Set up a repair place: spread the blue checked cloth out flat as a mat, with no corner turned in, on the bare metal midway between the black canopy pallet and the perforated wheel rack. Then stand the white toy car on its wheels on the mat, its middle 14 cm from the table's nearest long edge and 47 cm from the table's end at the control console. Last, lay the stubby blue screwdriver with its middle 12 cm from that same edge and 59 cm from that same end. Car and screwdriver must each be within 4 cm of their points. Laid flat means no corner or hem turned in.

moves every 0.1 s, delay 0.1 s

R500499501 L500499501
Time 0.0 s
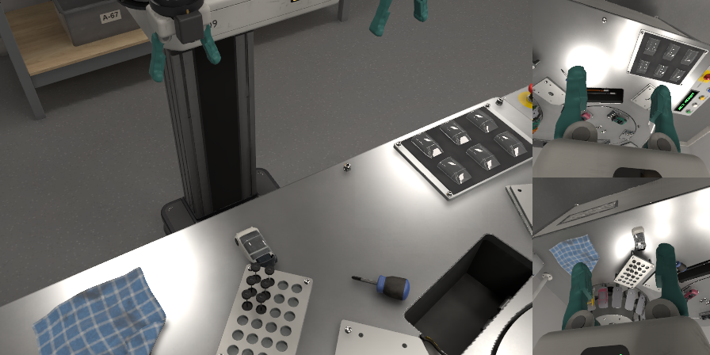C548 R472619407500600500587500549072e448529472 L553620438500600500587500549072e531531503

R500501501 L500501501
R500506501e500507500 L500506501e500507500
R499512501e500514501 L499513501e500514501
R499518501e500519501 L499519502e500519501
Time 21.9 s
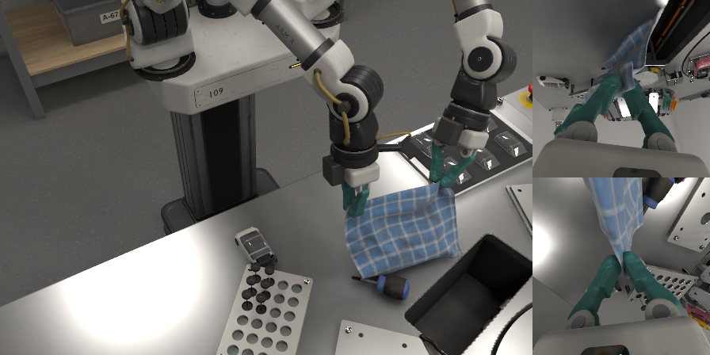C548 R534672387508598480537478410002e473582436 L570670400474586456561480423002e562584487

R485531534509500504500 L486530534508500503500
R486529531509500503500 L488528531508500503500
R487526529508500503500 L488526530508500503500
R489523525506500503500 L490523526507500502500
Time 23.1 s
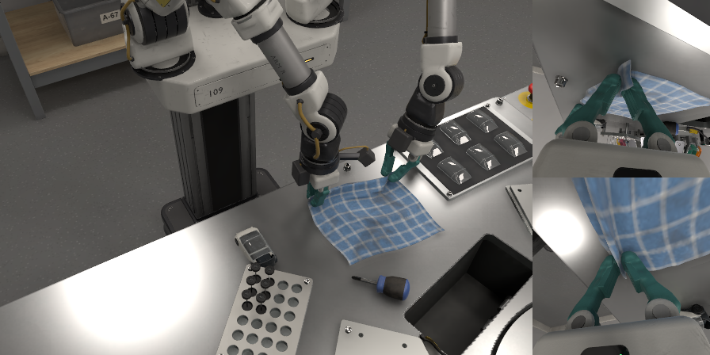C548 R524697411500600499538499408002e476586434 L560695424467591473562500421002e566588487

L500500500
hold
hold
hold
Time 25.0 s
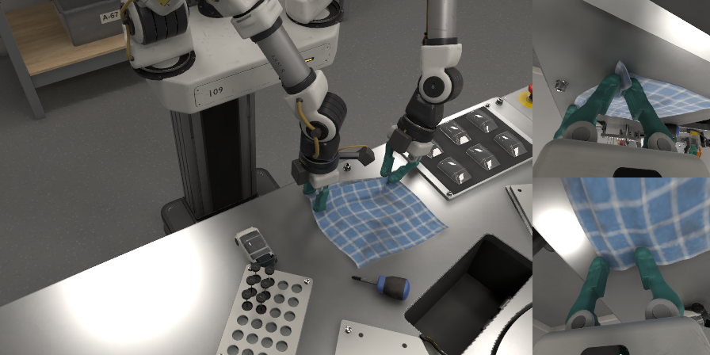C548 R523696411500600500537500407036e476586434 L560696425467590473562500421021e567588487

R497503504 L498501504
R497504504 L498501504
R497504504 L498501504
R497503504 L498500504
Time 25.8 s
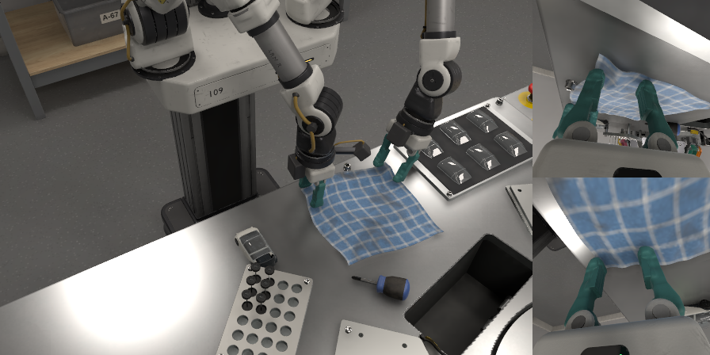C548 R522694413499600500537500407036e474583436 L560693427467591474562499421036e565585490

R500490498 L500490498
hold
hold
hold
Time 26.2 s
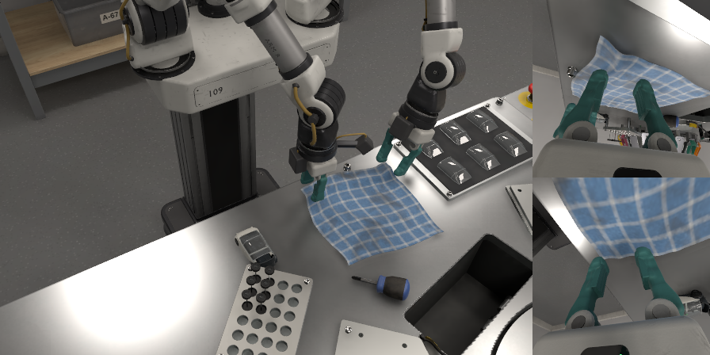C548 R522691412499600499537499407030e474582437 L560690426467591474562500421030e564584490

hold
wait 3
R499500500 L498500500
hold
L498499500
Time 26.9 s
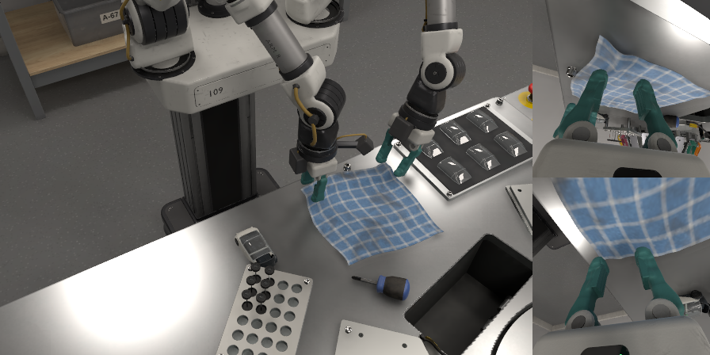C548 R522691412499600499537499407030e474582437 L560690426467591474562500421030e564584490

R499499500
hold
R499499500500499500500
R498496501500496500500 L499497501
R497492501500492500500 L499494501
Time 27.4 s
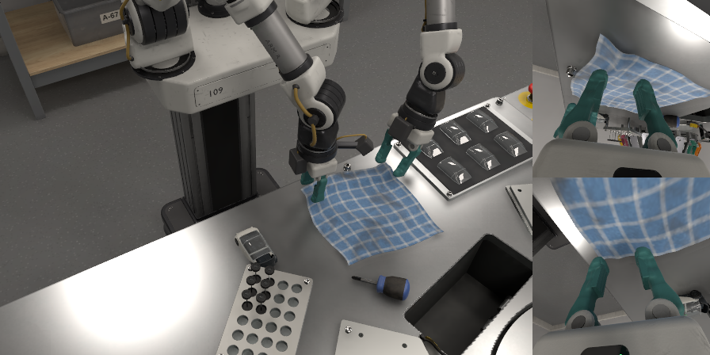C548 R522691412499600499538499407030e474582437 L560690426467591474562500421030e564584490

R496488500499487500500 L499491502
R495487499498483500500 L499488502
R494487498498482500500 L499486503
R493488497499482501503 L500484505
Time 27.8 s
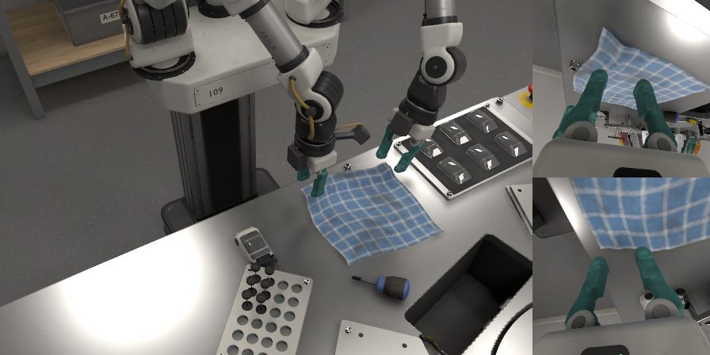C548 R521686412499600497557498418030e470579439 L560686426467591473562500421030e561581492

R493489495499482501500 L502483507
R492490493499482501506 L504483509
R492491492499482501500 L505484511
R491493491498482500504e489498498 L506485512
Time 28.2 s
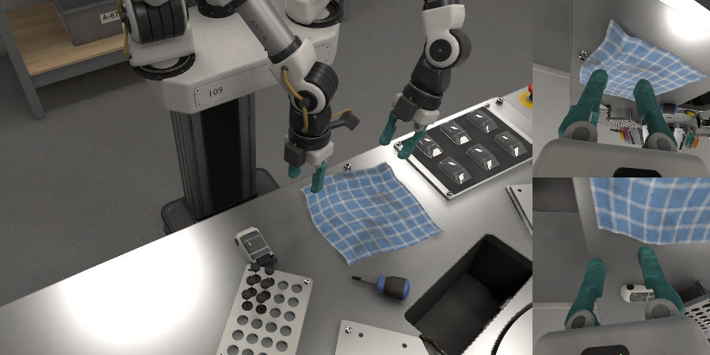C548 R518681409499600495577498437036e466577440 L561679429467591473562499422030e557577497

R490494490498482500500 L507488514
R489495489499482501504 L508490515
R488496488499482501500 L510491515
R488497488498482500504 L510492516
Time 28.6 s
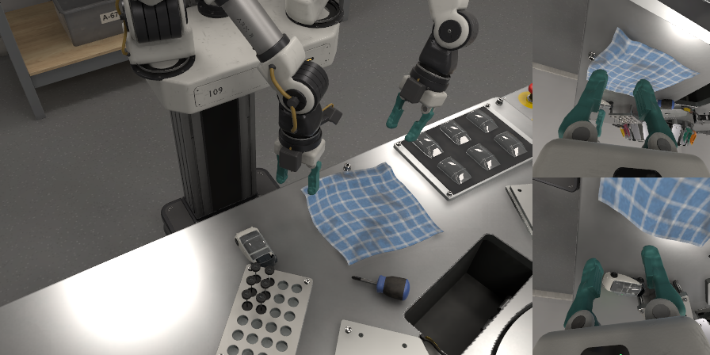C548 R514679404500600493592497460044e462577439 L565674435467590473562500422030e554574502

R488498487498482500500 L510492516
R489498487498482501504 L510492516
R489497487498482501500 L510492516
R488497488499482500504 L510493516
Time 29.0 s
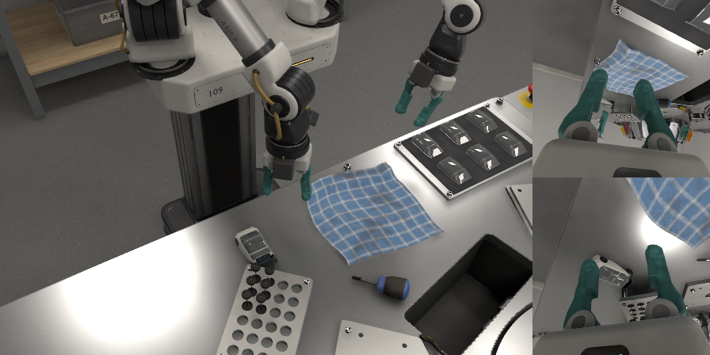C548 R509679399502600491599497483052e459577438 L569671441467590473562500421030e552572505

R488498487499482500500 L510493517
R488499486498482501504 L510492516
R488499487498482501500 L510492516
R489500488498482500503e488504493 L510493516
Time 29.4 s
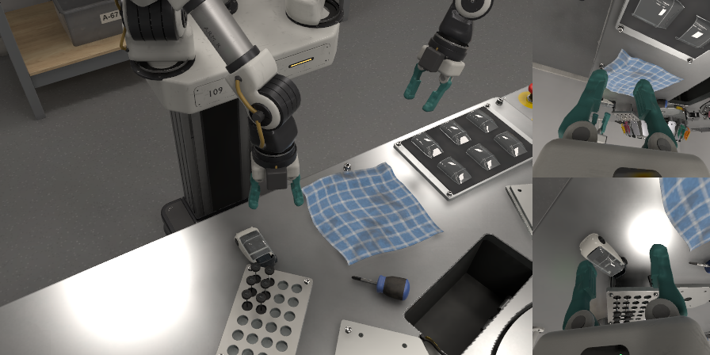C548 R504678392504599489599498514060e454577436 L574667449467590473562500421030e549571508

R490501489498481500500 L508493514
R490503489498482501503 L507494512
R489507489499485501500 L506495510
R489511489499489500500 L505496509e502500508
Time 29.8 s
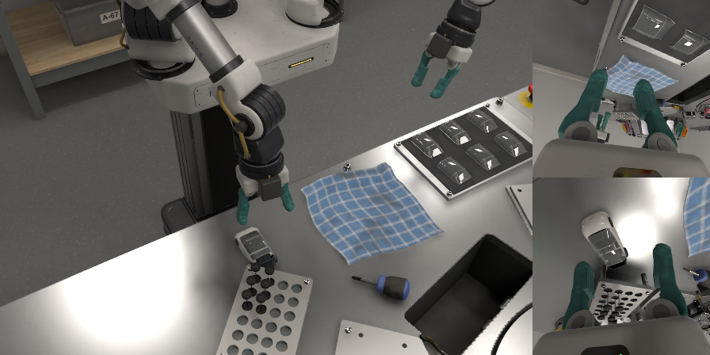C548 R500679388506599488593499538066e450579434 L577665454467590473562500421030e548570509

R490516490499494500500 L504497507e505501510
R493517493 L502497505e506501509
R496511497 Le504500506
L500499501
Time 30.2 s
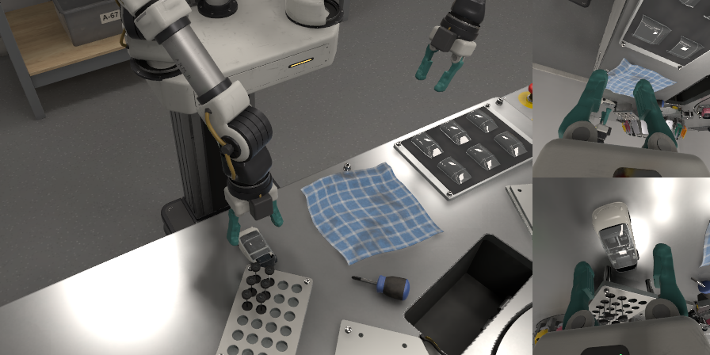C548 R496686383507599488588500548066e448583429 L579664457467591474562500421030e549570513

hold
hold
R499508500500500500494
R499517500500500500493
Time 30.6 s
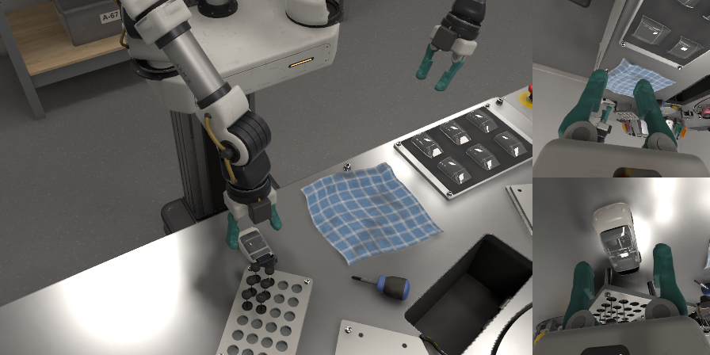C548 R496686383507599488588500547066e449583428 L579664457467591474562500421030e549570513

R501519499
R501516499
R500509500
hold
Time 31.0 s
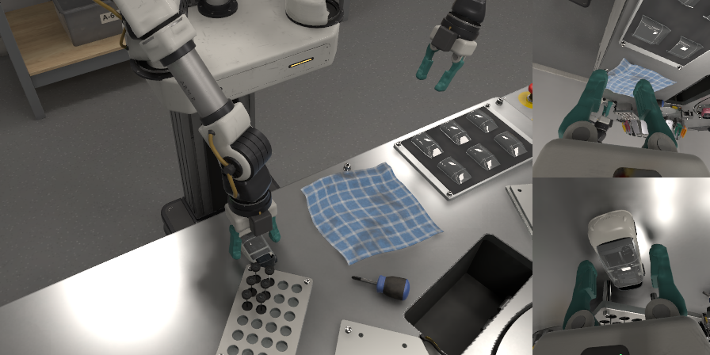C548 R497695382507599489588500548059e451587424 L579664457467591474562500421030e549570513

R499499501
R499499501499500500476
hold
hold
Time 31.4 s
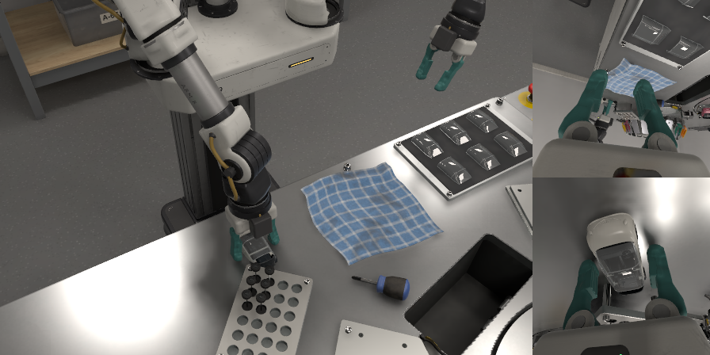C548 R496695382507599488588500547040e451587424 L579664457467591474562500421030e549570513

hold
hold
hold
R500499500500500500490
hold
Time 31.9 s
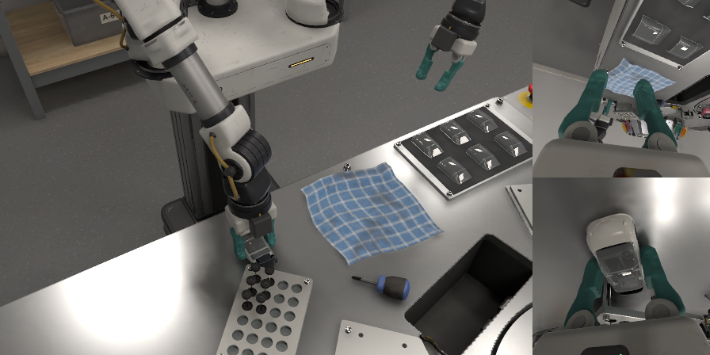C548 R496695382507599488588500547040e451587424 L579664457467591474562500421030e549570513

hold
R499499501
hold
hold
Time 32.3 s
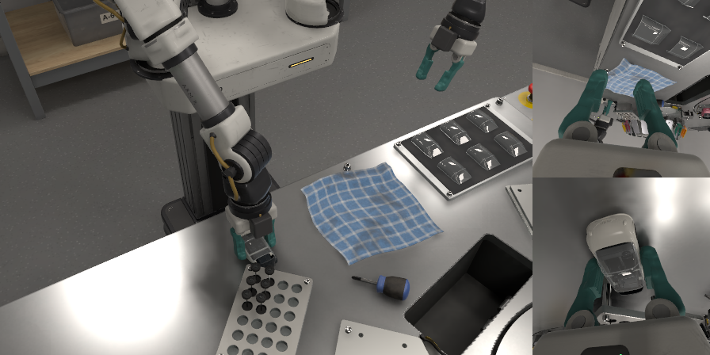C548 R496695382506599488588500548040e451587424 L579664457467591474562500421030e549570513

R500498501
R500493501
R499486501
R499479501
R499474501
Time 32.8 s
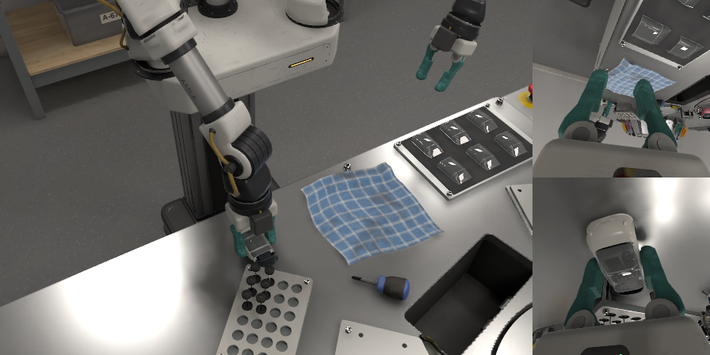C548 R496691382507599487588500547040e450584427 L579664457467591474562500421030e549570513

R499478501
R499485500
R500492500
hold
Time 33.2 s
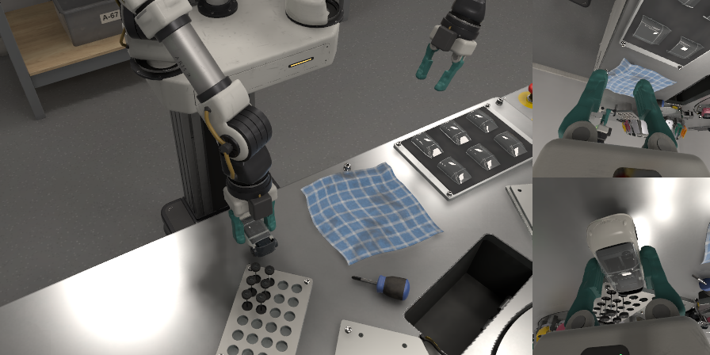C548 R496683382507599487588500547040e449581430 L579664457467590474562500421030e549570513

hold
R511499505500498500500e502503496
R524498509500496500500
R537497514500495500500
